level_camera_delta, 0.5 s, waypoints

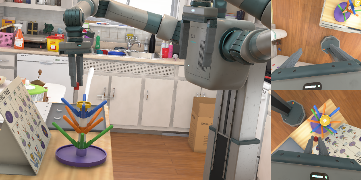R -204 357 1629, 11 99 -10, -70 1 -72, 20. L 203 176 1312, 0 100 0, -42 0 91, 128. Camera 1519, 2 22 98, 100 -9 0

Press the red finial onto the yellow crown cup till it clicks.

R543510408499499500480 L500500500500500500500
